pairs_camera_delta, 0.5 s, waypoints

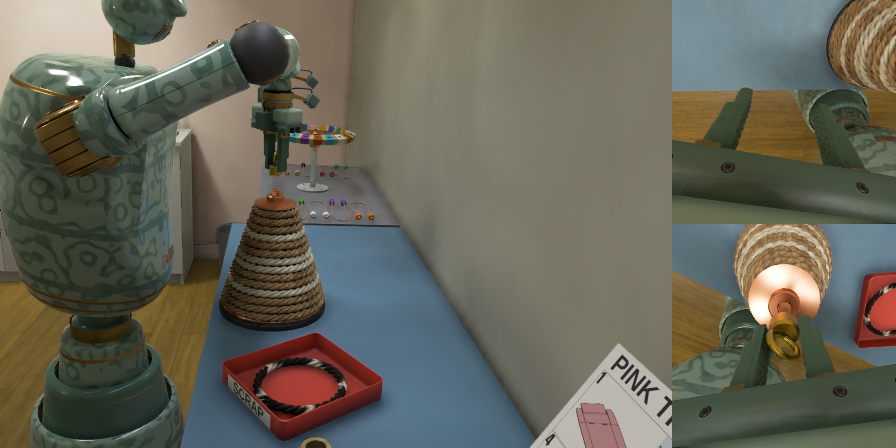R -127 -126 1231, -5 95 30, 73 24 -64, 28. L -148 -223 1444, -5 95 31, -15 30 -94, 58. Base. Camera 598, 6 -95 -31

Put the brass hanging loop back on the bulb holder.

R: position x=-1 y=+34 z=+11 rotation rx=-0.1 ry=+0.0 rz=+0.0 grip=-10 | L: position x=+0 y=+0 z=+0 | base forward=+0 left=+0 turn_left=+0.0
